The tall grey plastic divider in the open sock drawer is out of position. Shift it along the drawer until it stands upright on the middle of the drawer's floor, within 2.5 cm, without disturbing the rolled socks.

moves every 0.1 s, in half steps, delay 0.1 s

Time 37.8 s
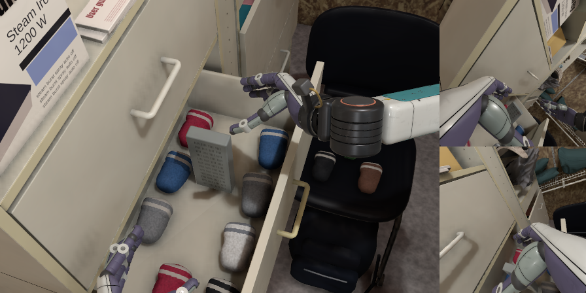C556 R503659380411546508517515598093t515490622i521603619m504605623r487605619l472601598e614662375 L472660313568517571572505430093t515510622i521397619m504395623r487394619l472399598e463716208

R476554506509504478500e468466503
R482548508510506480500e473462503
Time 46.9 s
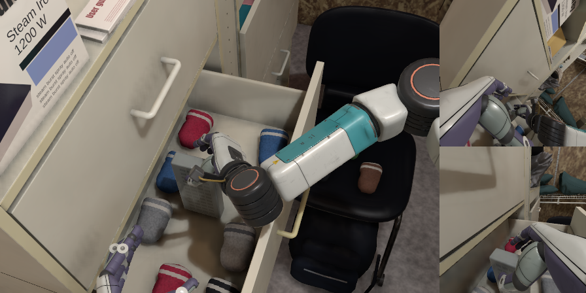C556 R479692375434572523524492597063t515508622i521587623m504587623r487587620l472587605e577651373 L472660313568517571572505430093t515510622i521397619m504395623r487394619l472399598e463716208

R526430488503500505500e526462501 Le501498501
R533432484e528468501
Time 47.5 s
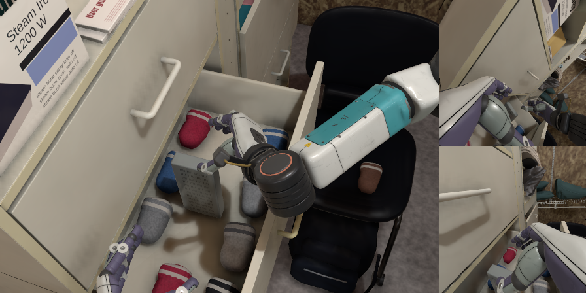C556 R488673371431569524525491596075t515503622i521592622m504592623r487592620l472593603e586641374 L472660313568517571572505430093t515510622i521397619m504395623r487394619l472399598e463717208

R512494492
hold
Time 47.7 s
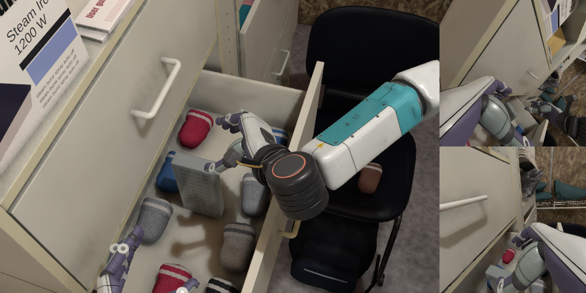C556 R492670368430567525525491596075t515503622i521592622m504592623r487592620l472593603e588640374 L472660313568517571572505430093t515510622i521397619m504395623r487394619l472399598e463716208

R503498497
hold
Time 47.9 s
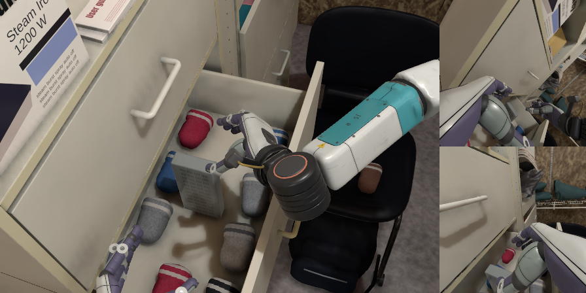C556 R492670368430568524525491596075t515503622i521592622m504592623r487592620l472593603e588640374 L472660313568517571572505430093t515510622i521397619m504395623r487394619l472399598e463717208

hold
hold
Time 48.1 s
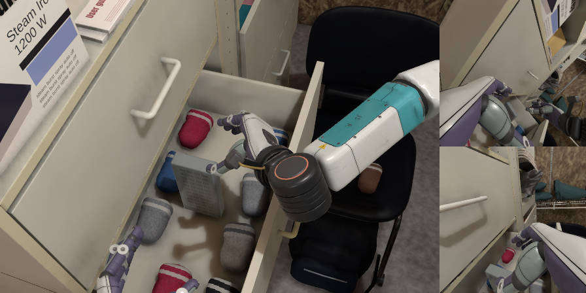C556 R492670368430567524525491596075t515503622i521592622m504592623r487592620l472593603e588640374 L472660313568517571572505431093t515510622i521397619m504395623r487394619l472399598e463716208

hold
R501498501
hold
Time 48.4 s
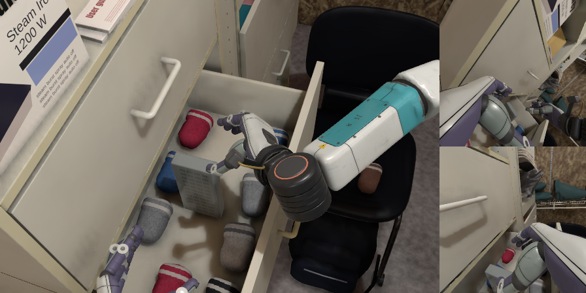C556 R492670368430568524525491596075t515503622i521592622m504592623r487592620l472593603e588640374 L472660313568517571572505430093t515510622i521397619m504395623r487394619l472399598e463716208

R500498500
hold
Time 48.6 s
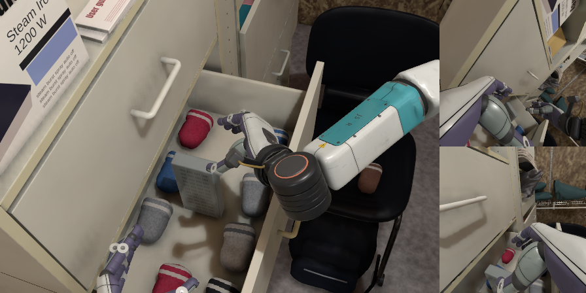C556 R492670368430568524525491596075t515503622i521592622m504592623r487592620l472593603e588640374 L472660313568517571572505430093t515510622i521397619m504395623r487394619l472399598e463716208

hold
hold
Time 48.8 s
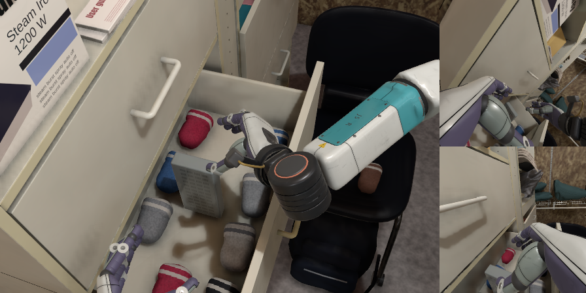C556 R492670368430568524525491596075t515503622i521592622m504592623r487592620l472593603e588640374 L472660313568517571572505430093t515510622i521397619m504395623r487394619l472399598e463716208

hold
hold
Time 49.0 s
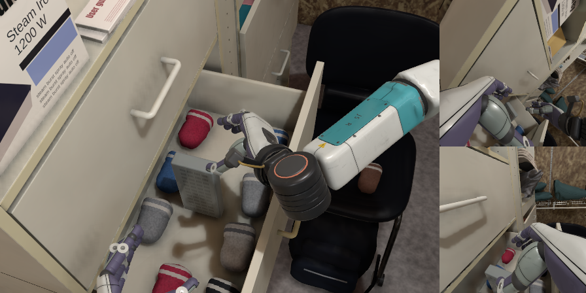C556 R492670368430568524525491596075t515503622i521592622m504592623r487592620l472593603e588640374 L472660313568517571572505430093t515510622i521397619m504395623r487394619l472399598e463716208

hold
hold
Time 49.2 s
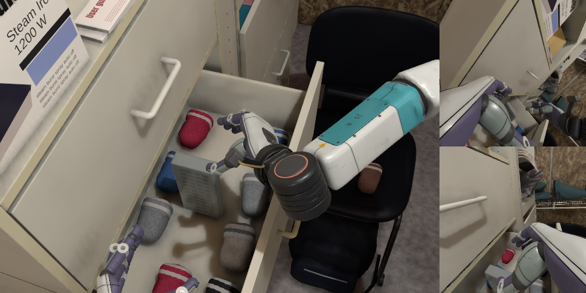C556 R492670368430568524525491596075t515503622i521592622m504592623r487592620l472593603e588640374 L472660313568517571572505430093t515510622i521397619m504395623r487394619l472399598e463716208

hold
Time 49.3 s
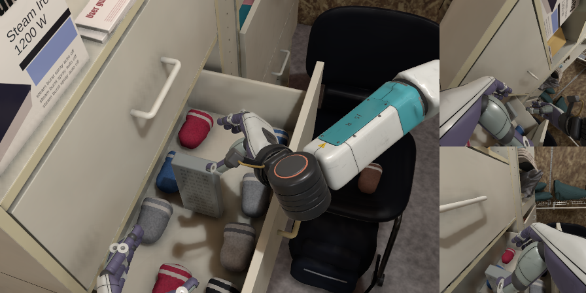C556 R492670368430568524525491596075t515503622i521592622m504592623r487592620l472593603e588640374 L472660313568517571572505430093t515510622i521397619m504395623r487394619l472399598e463716208

hold
hold
hold
hold
hold
hold
hold
hold
hold
hold
hold
hold
hold
hold
hold
R501498499 L503498497
hold
hold
R499500499
hold
hold
hold
hold
hold
hold
hold
hold
hold
hold
hold
hold
hold
hold
hold
hold
hold
hold
hold
hold
hold
R504498498 L503498497
hold
hold
hold
hold
L501500501
hold
hold
hold
hold
hold
hold
hold
hold
hold
hold
hold
hold
hold
R501498499
hold
R501498499
R497500500
hold
hold
hold
hold
hold
hold
hold
hold
hold
hold
hold
hold
hold
hold
hold
hold
hold
hold
hold
hold
hold
R504498498
L501500501
hold
L500498500
hold
hold
R500500500
hold
hold
hold
hold
hold
hold
hold
hold
hold
hold
hold
hold
hold
hold
hold
R500500500 L500500500
R497500500 L499500499
R499498499
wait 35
done
